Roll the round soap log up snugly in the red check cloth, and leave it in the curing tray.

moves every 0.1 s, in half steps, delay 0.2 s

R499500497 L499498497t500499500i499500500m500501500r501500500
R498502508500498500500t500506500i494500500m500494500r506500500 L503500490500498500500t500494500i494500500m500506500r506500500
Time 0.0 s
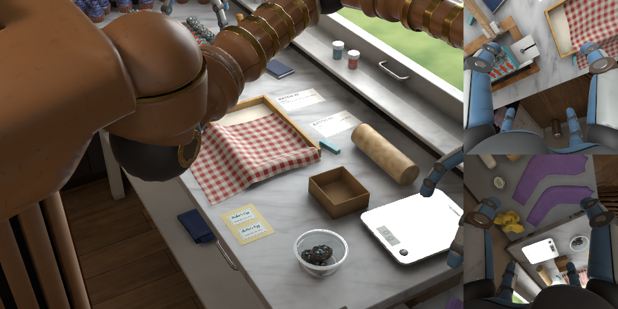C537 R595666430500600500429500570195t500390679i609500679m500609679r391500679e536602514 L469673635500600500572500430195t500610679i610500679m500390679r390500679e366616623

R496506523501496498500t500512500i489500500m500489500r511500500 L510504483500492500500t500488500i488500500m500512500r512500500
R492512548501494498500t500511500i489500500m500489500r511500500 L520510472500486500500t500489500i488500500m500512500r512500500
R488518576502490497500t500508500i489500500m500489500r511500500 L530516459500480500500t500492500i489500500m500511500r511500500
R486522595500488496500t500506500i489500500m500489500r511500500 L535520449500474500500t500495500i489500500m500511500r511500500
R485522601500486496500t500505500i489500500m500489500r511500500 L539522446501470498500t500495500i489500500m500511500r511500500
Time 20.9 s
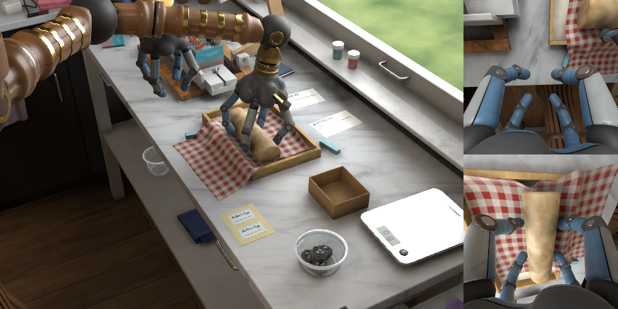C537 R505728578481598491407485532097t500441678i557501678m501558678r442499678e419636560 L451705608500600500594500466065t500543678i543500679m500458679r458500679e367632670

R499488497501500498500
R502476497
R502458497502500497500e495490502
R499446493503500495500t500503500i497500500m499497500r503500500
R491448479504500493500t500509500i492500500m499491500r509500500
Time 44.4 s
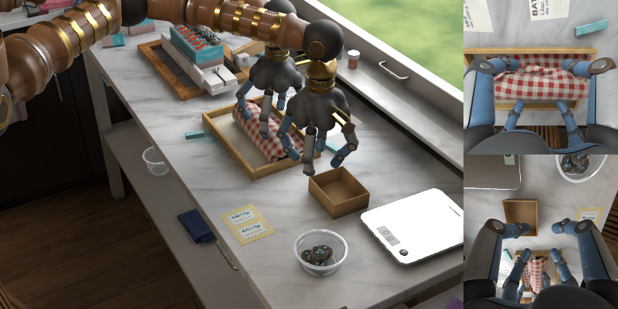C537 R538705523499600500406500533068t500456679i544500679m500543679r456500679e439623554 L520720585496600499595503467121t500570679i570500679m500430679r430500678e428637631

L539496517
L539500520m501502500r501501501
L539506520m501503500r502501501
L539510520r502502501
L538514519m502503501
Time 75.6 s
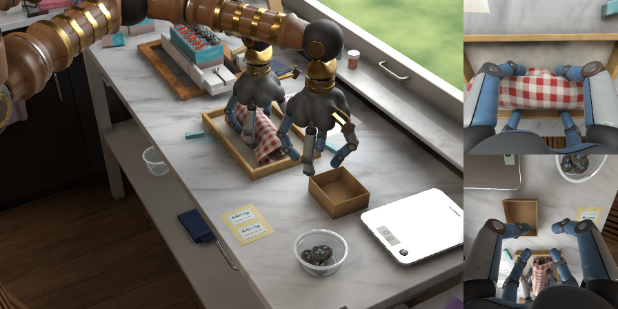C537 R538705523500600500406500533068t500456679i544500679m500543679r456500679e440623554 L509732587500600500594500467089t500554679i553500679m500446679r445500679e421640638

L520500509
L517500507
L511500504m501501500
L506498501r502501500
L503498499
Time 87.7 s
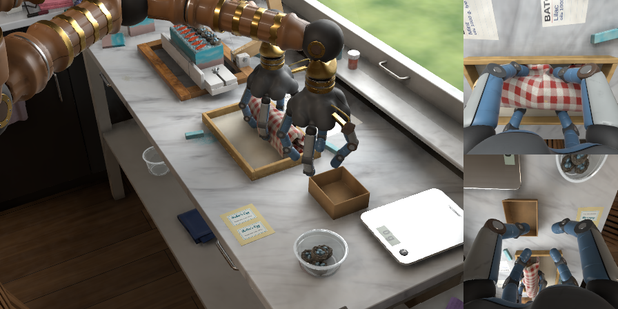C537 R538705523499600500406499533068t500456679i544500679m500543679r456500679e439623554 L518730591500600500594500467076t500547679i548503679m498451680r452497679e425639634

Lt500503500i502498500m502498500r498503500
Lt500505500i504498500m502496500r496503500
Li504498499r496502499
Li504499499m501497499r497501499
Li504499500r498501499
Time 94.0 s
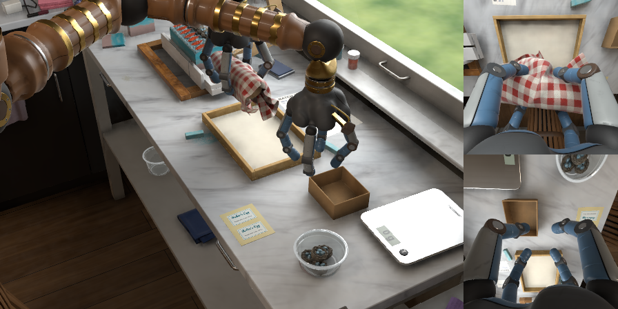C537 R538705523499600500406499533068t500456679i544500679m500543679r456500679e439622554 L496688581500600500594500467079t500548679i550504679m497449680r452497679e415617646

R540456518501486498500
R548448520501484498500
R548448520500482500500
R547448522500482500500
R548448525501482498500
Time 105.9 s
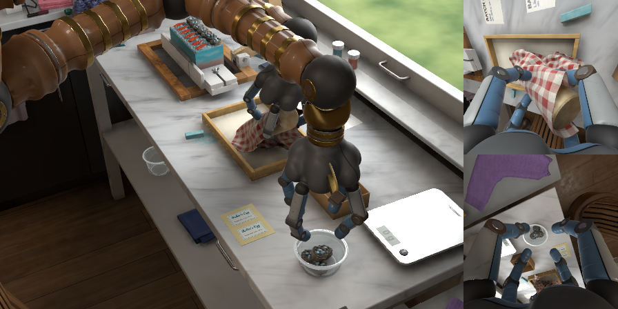C537 R532688455500600500425500566068t500456679i544500679m500543679r456500679e467611536 L518710567485594531593525471063t500542679i539500678m500459678r458499680e445623605

L492508514504502500500
L490512517506500501500t500487495r520501492
L487514520505500503500m501516494
L487514520505500503500i487498495m501515495r519501493
L487514523508500502500t500488496m501514496
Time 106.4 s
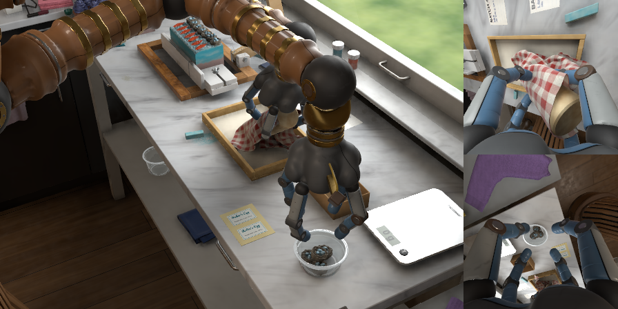C537 R532688455500600500425500566068t500456679i544500679m500543679r456500679e467611536 L517711570484592535592527472062t500542679i538502677m499461678r458499679e445623604

L486514524508500502500
L485514526507500504500
L485514526507500504500t500490496i488498496m502513496r517501494
L486514524507500504500i489498496m502512496r516501494
R497498501 L487514520508500502500t500491497i490498497m502511496r515502495
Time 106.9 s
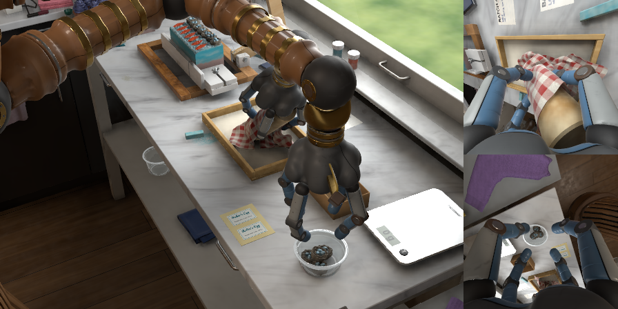C537 R532688455500600500425500566068t500456679i544500679m500543679r456500679e467611536 L515714575481589541591531474060t500540679i538502677m498461678r459499679e445624604

L489518515508500502500t500495498i494498499m502507498r510502497
L490524513508500502500t500501500i502498501m502499500r501502499
L490528513507500504500t500503500i504498501m502497501r498502500
L491534516505500503500i504498501m501497501
L494532506
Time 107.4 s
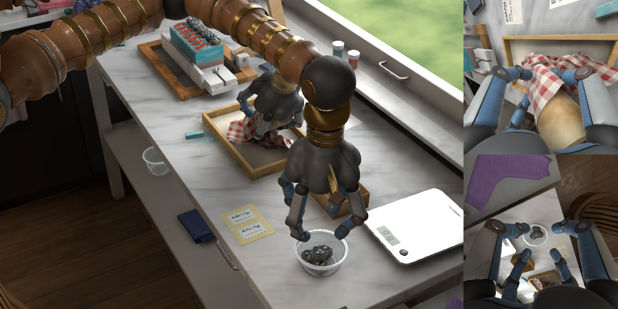C537 R532688455500600500425500566068t500456679i544500679m500543679r456500679e467611536 L513717579478584549590537477061t500541679i539502678m499460678r459499679e446626601

L498520499500500500500
L500508491501500498500t500497499i499500500m500501500r506501498
L499508490
L500508491500502500500i500500499m500500499r506501498
L499510493t500497499i501500499m500499499r504502498
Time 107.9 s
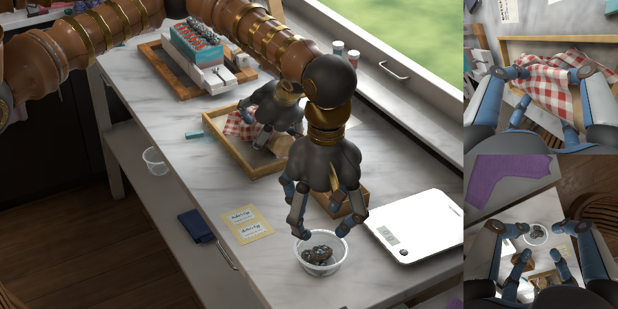C537 R533688456500600500425500566068t500456679i544500679m500543679r456500679e467611536 L513724580476582551589540479071t500548680i543500679m500457679r451499681e447630598

L500512496i501500500r502502499
L501512498m499501500r501502499
L498512499m499503500
L498510499m499505500
Li496501499m499507499
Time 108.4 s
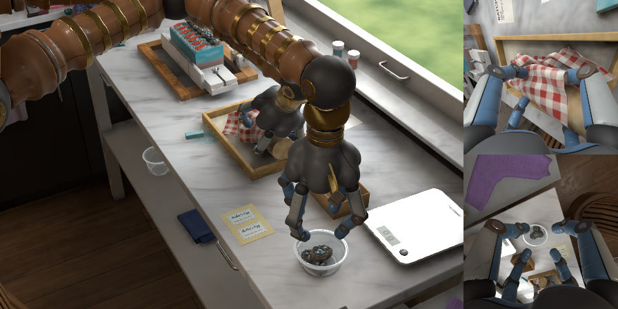C537 R532688455500600500425500566068t500456679i544500679m500543679r456500679e467611536 L513726578476582552589540478075t500545679i547499679m501451679r454499679e448632595

Lm499508499
Li495501499m499510498
Li494501498m499511498
Lm499512497
Li493501498m499513497
Li493501499m499513497
Li492501499m500514497
Li492500499m500514497
Lm500515496
Li491499498m500516496
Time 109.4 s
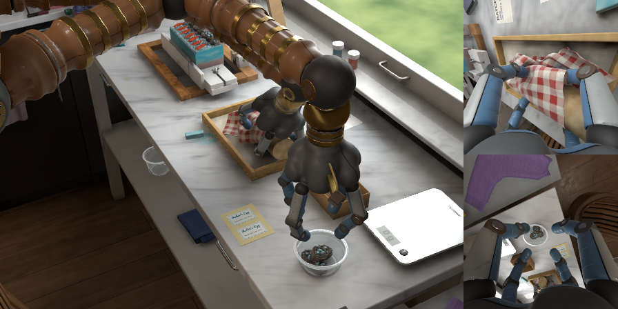C537 R532688455500600500425500566068t500456679i544500679m500543679r456500679e467612536 L513727579476582552589540479074t500545679i547501679m500451680r455500679e448633594

hold
Lm500517496
Li490499498
Lm501518495
Lm501518495
Li489498497m501519495
hold
Lm502520494
Li488498497
Lm502520494
Li488497497m503521493
Li487497497
Lm503522493
hold
Li486496497
Lm504523492
Li486496496
hold
Li485495496m504524492
hold
Li485495495
Li484495495m505525491
hold
Li484494495
hold
Lm506526491
Li483493495
hold
L497506498i483493494m506527490
L497504496
L500500496i482492494m506527490
L499498493
L501498489m507526490
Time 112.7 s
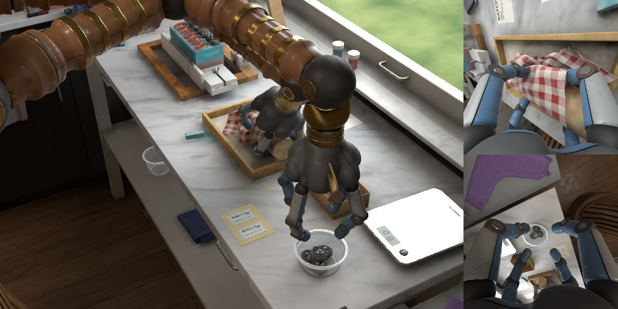C537 R532688455500600500425500566068t500456679i544500679m500543679r456500679e467612536 L513726579476581553589540479072t500545679i546501679m499453679r455500679e448632595

L503500486
L504502484
L505502482r501500500
L504504484i482492494
L503508486m508523490
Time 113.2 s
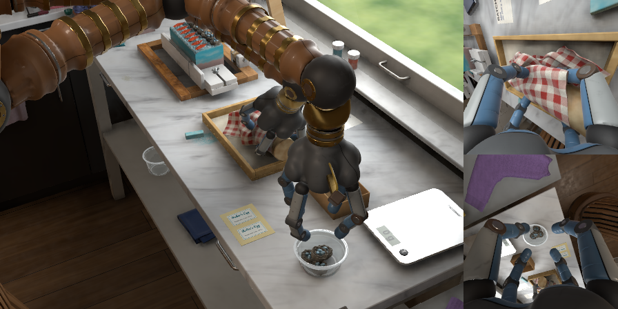C537 R532687455500600500425500566068t500456679i544500679m500543679r456500679e467612536 L514726577476582552589540479070t500546679i546501679m499456679r454500679e448632593

L501512489r501500500
L499512493
Lm508523491
L499510497i479492493
hold
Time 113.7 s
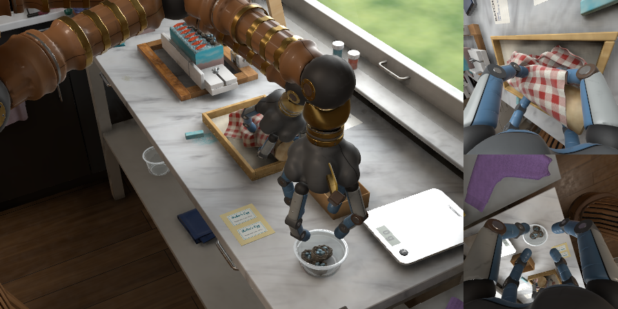C537 R532687455500600500425500566068t500456679i544500679m500543679r456500679e467612536 L515726574476581553589540479070t500545679i548501679m499455678r455500679e449633590

Li478491493
Lm509524491
Li477491493
Li477491492
Li476491492
hold
hold
Li475491492m510524491
Li475491491
Li474491491
hold
Li474490491
Li473490491
Li473490490
L496510500
Li473490490m511524491
Li472490490
hold
hold
Lm511525491
Li471489489
hold
hold
Lm512525491
hold
Li470489488m512525490
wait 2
Lm512526490
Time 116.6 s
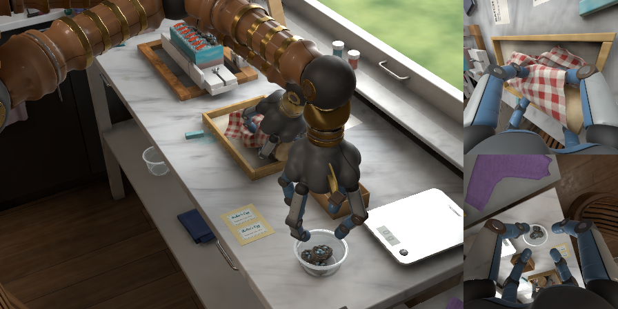C537 R532688455500600500425500566068t500456679i544500679m500543679r456500679e467612536 L516726574476581553589540479071t500545679i547501679m499454679r455500679e449633589

hold
L497510498497500498500i469489488
Lm513526490
hold
Li469488488
Li469488487
L496508500
L496504500i468488487
L496500500m513526489
L495498497
L495498497t500505500i475488488m513521490r495500499
Lt500512500i482488490m513513492r489500499
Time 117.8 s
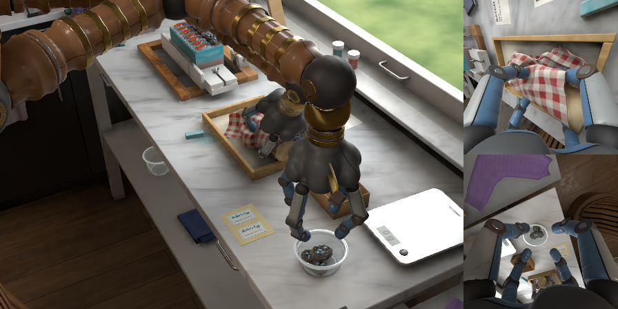C537 R532688455500600500425500566068t500456679i544500679m500543679r456500679e467612536 L516725574476581553589540479070t500545679i545500679m500455679r454500679e449632590

Lt500518499i491491493m511504495r483500499
Lt500512500i497493496m509500497
Lt500504500i501497498m503497499r494500500
Li504501501m499496501r501500500
L496502500i506504502m497494502
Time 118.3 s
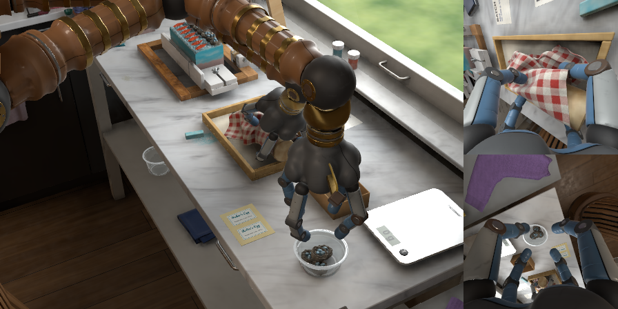C537 R532688455500600500425500566068t500456679i544500679m500543679r456500679e467612536 L516725574476582553589540479088t500562679i542490674m513454674r437500679e449632590

L497500496i509506503m495493503
L501492489i510506503m492491503
L506484481i510505503m491491502
L509474475i508504502
L510464474i506503501m496496501
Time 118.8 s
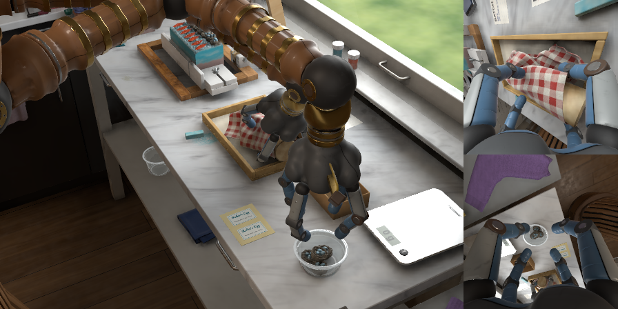C537 R532688455500600500425500566068t500456679i544500679m500543679r456500679e467611536 L516725572476582552589540478096t500561679i552496677m507446677r439500679e449632589

L508458477498500499500t500495500i495501501m498505501r505500500
L503460486493500496500t500489500i489501500m499511500r510500500
L497466496486500492500t500488500i488500500m500512500r512500500
L492476510476500489500t500488500i488500500m500512500r512500500
L489484519470500488500t500488500i490500500m500511500r512500500
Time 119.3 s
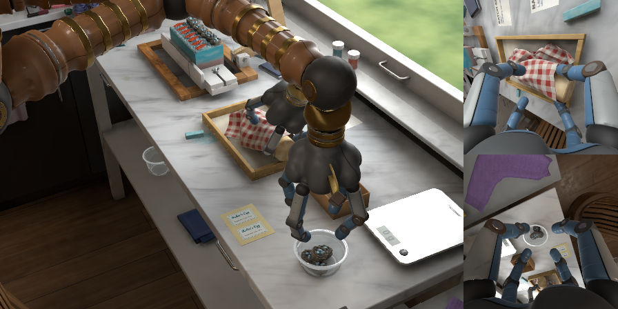C537 R532688455500600500425500566068t500456679i544500679m500543679r456500679e467611536 L519715566477584550590538477092t500556679i554500679m500445679r443500679e451627586

L487486523468498487500t500495500i495500500m500505500r510500500e463506596
L486488522468498484500t500495500i496500500m500505500r505500500e462510593
L486490522468500484500t500498499i497500499m500503499r502500499
L487488520467500486500t500492498i490500497m500510497r508500497
L487490520468500487500t500499500i499500500m500501500r501500500
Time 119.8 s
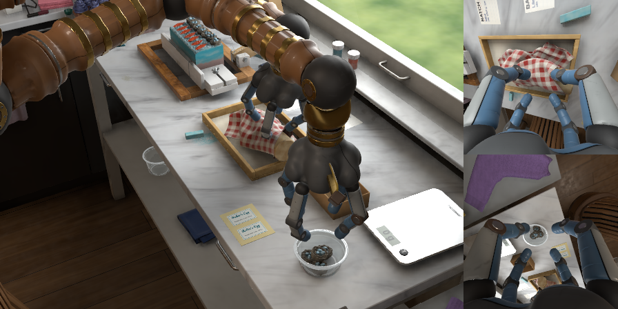C537 R532688455500600500425500566068t500456679i544500679m500543679r456500679e467612536 L518711569489596526593519470064t500542679i542500679m500458679r459500679e442624611

L489492519474500490500t500497499i495500499m500505499r506500499
L492494514482500492500t500503501i504500502m500496502r497500502
L494496506487498495500m500497501
Li504500501
hold
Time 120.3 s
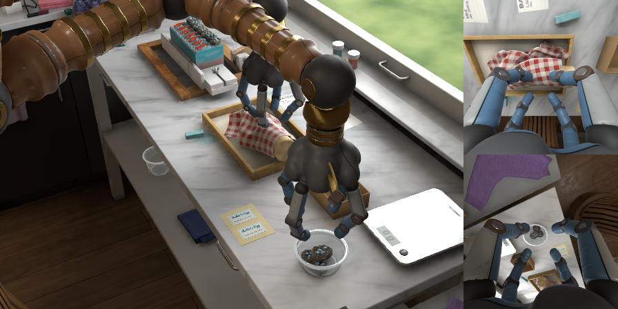C537 R532687455500600500425500566068t500456679i544500679m500543679r456500679e467612536 L516709573501600500594500467056t500538678i537500678m500463678r463500678e430627630

hold
hold
hold
L496508503497502498500t500498500i498500500m500502500r502500500
L496518507491502495500t500495500i495500500m500505500r505500500
L495526509488500493500t500496500
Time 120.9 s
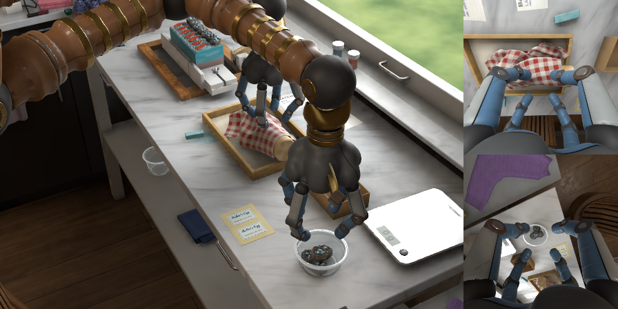C537 R532688455500600500425500566068t500456679i544500679m500543679r456500679e467612536 L516709573501600499595499468059t500539679i540500679m500460679r460500679e428628632

L496528507488500493500t500497499i495500498m500505498r506500498
L495522504t500499500i499500500m500501500r501500500
L496514500
L498506499
hold
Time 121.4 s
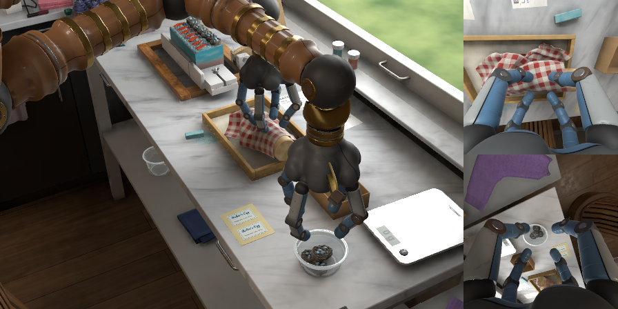C537 R532687455500600500425500566068t500456679i544500679m500543679r456500679e467612536 L515716575505599490594492467049t500534678i534500678m500466678r466500678e423634637

L498502499
Li499500500r499501500
hold
Lr499502501
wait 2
L500500496
L502500492
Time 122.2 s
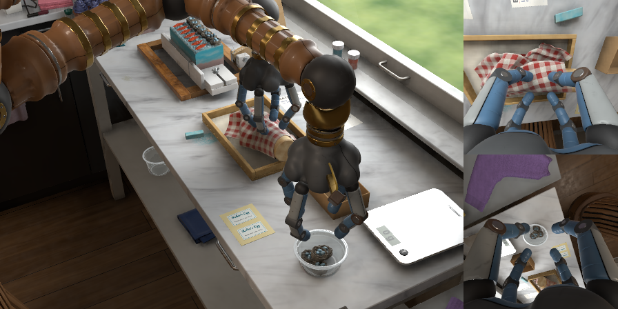C537 R532688455500600500425500566068t500456679i544500679m500543679r456500679e467612536 L515716575505599490594492467050t500534679i535500679m500465679r465499679e423635637

L505498482
L509498475r499503501
L511496472
L511496472i499499500
L511496472r499504500
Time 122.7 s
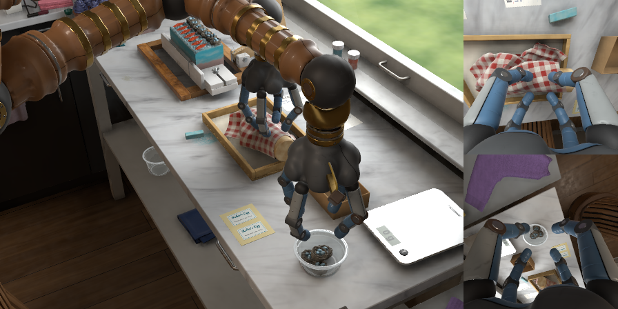C537 R532687455500600500425500566068t500456679i544500679m500543679r456500679e467612536 L517716571505599490594492467050t500534679i535500679m500465679r465498679e425634635

L511496472
L512498470
L510498469
L508498477r499504501
L505498482i498500500
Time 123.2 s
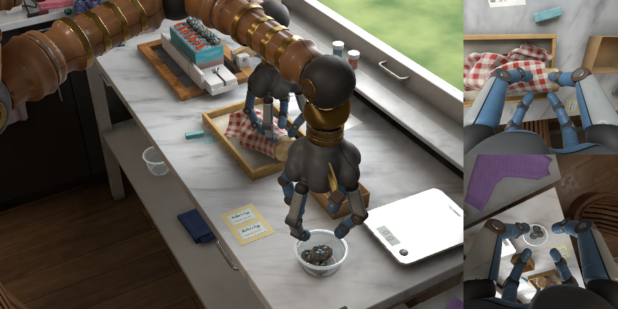C537 R532687455500600500425500566068t500456679i544500679m500543679r456500679e467612536 L520715563505599490594492467050t500534679i535500679m500465679r465499679e430634629

hold
Lr501500500
L497500498i498500499r501498499
L497500498498500499500m500501500r501497499
L497498498t500503500i501500499m500498500r498498499
L496492500t500509500i508500499m500491500r492499500
